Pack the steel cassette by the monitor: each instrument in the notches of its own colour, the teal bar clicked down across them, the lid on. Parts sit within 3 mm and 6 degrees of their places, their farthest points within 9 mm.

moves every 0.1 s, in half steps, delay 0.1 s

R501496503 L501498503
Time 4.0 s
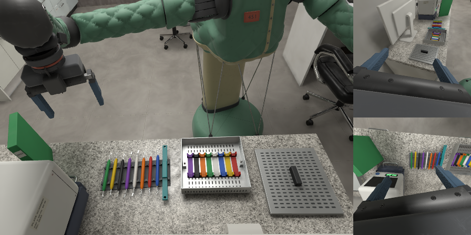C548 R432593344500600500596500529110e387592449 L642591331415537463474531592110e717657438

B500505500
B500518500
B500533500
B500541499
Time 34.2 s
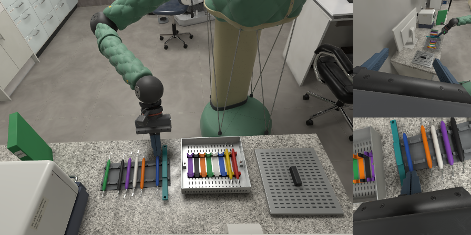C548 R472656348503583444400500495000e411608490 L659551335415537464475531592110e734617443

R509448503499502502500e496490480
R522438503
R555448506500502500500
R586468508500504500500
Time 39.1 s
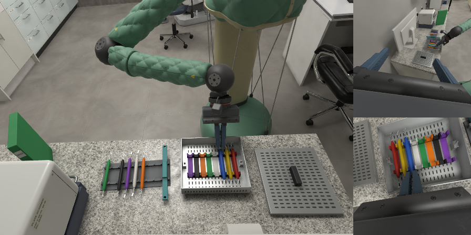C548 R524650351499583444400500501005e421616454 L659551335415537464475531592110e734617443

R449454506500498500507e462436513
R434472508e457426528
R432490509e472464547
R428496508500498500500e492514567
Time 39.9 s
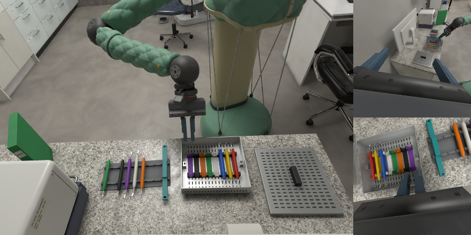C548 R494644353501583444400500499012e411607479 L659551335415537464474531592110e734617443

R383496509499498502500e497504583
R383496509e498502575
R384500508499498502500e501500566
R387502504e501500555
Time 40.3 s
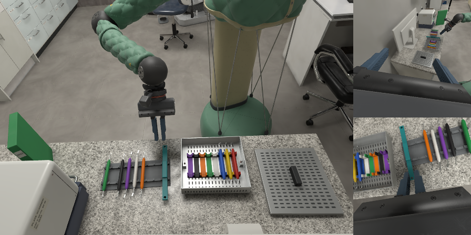C548 R470644355502583444400500497012e411608498 L659551336415537464475531592110e734617443

R405512495500498500500
R431528485
R464530482
R486522485499500502500
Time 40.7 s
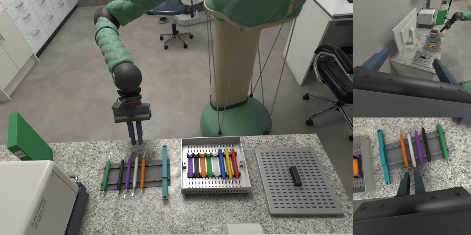C548 R455649352503583444400501496012e411608502 L659551335415537464474531592110e734617443

R498508493
R502500501
hold
hold
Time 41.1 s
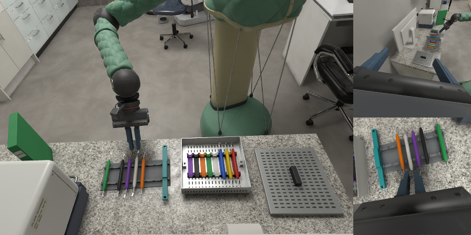C548 R454651351502583444400500496012e411608502 L659551335415537464475531592110e734617443

hold
hold
R502496501
R504496501
R504496501
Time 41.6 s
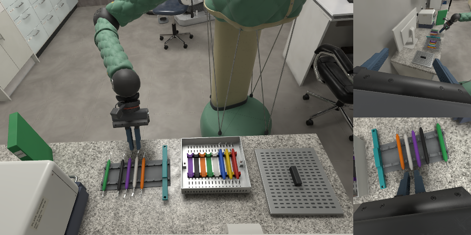C548 R454651351502583444400500496012e411608501 L659551335415537464475531592110e734617443

hold
hold
R502506494
R500516487
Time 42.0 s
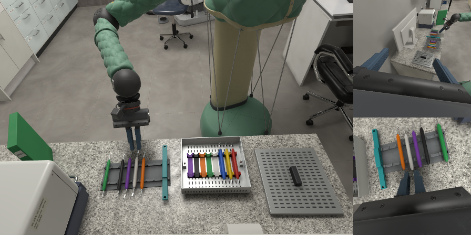C548 R455652351502583444400500496012e411608501 L659551335415537464475531592110e734617443

R501520484
R502518488
R502510494
R501504498
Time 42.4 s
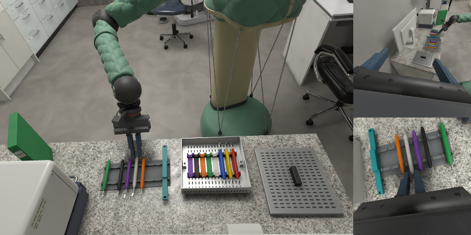C548 R455656348502583444400500496012e411608498 L659551335415537464475531592110e734617443

hold
hold
R501496503498500499488
hold
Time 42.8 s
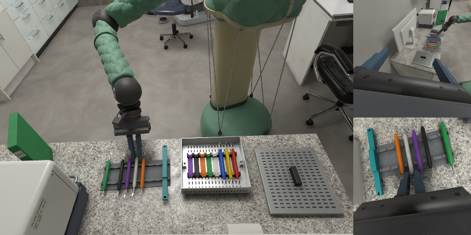C548 R455656347502583444400500496012e411608498 L659551335415537464475531592110e734617443

hold
hold
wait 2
R501482503
R503466503
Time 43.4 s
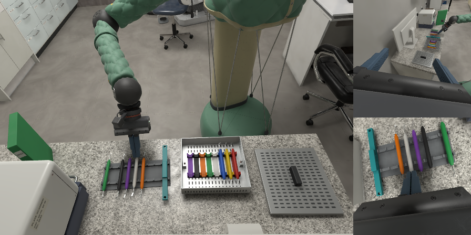C548 R455655347502583444400500496000e411608498 L659551335415537464475531592110e734617443

R509448503e497492482
R524438504500502500500
R558448504
R589468506500502500500
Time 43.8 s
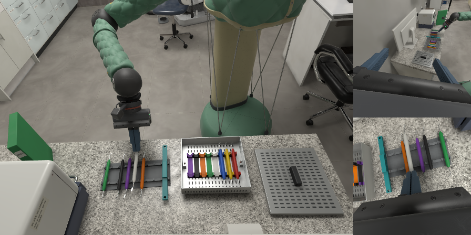C548 R460645348502583444400500497000e410606495 L659551336415537464475531592110e734617443

R607486508500502500500
R613492510500502500500e498494432
R613496510500502500500e500494424
R611496510500502500500e503490417
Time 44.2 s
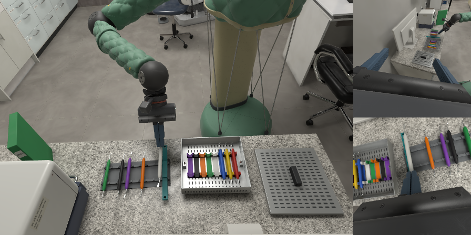C548 R482644349501583444400500499000e410605484 L659551335415537464475531592110e734617443

R606496510500502500500e504484413
R604496510
R596496509498502499500e505474405
R588496508e514492414
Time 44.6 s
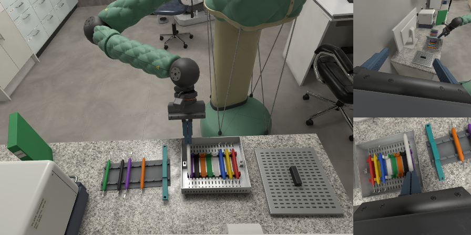C548 R504644350499582443400499500000e411602466 L659551335415537464475531592110e734617443

R575500508501502498500e527526433
R569502508e538554449
R556506508
R536508506
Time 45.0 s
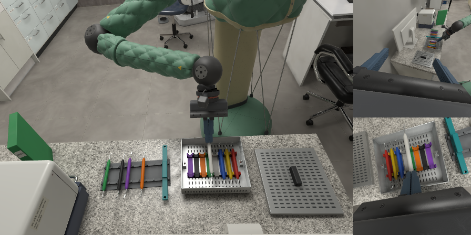C548 R518645351499583444400500501000e416608457 L659551335415537464475531592110e734617443

R518508504500500500500
hold
hold
hold
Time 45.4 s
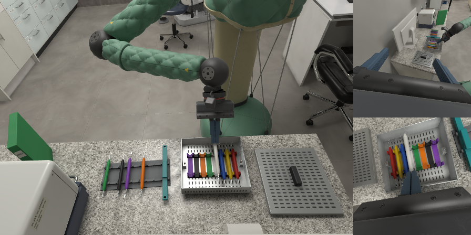C548 R520647352499583444400500501000e418611455 L659551335415537464475531592110e734617443

hold
hold
R499496504
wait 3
R499512502
R499526502
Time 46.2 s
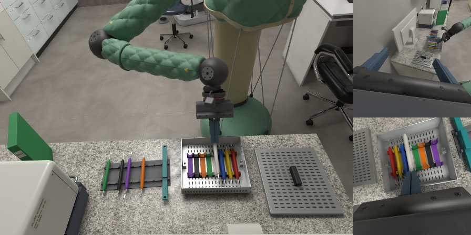C548 R520647352499583444400500501000e418611456 L659551335415537464475531592110e734617443

R501534503
R501530503e513526506
R501524503e513526504
R501516504
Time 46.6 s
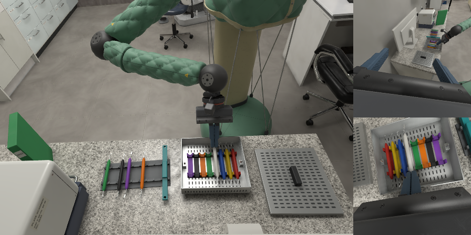C548 R520654351499583444400500501000e419614458 L659551335415537464475531592110e734617443

R501508503
R499502502
hold
hold
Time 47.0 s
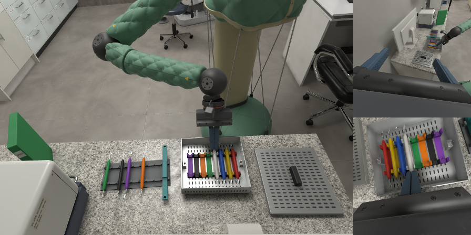C548 R519656352499583444400500501000e419615458 L659551335415537464475531592110e734617443

hold
R501496503500500500510
R501496503500500500507
hold
hold
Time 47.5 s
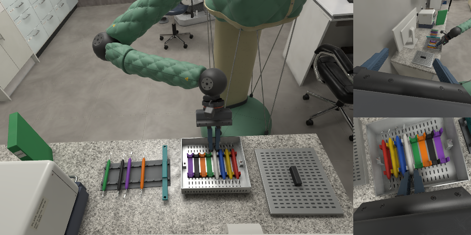C548 R520656352499583444400500501005e419615458 L659551335415537464475531592110e734617443

R499492502
R499488502
R501478503
R501464503
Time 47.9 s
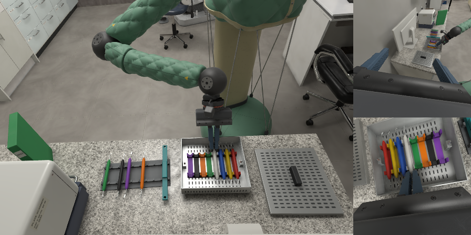C548 R519654352499583444400500501005e419614458 L659551335415537464475531592110e734617443

R491452503e493480489
R473446504500498500500e479458499
R452456505500498500507e468440515
R437474504e473464537
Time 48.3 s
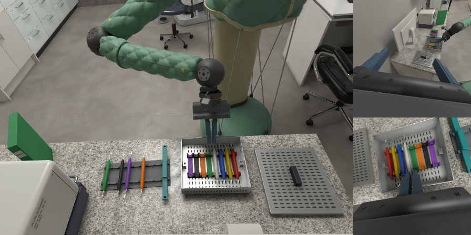C548 R514645352500583444400500500011e414604459 L659551335415537464475531592110e734617443

R429490504e490514562
R422496506499498502500e502540577
R414498505e494524580
R405498506e492504575
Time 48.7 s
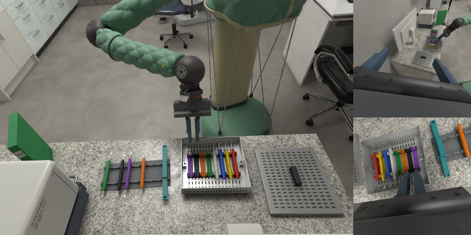C548 R498644352500583444400500499012e412607475 L659551335415537464475531592110e734617443

R395498505498500499500e494500574
R389496505498498499500e496500575
R389496505e499502567
R389496505e500498557
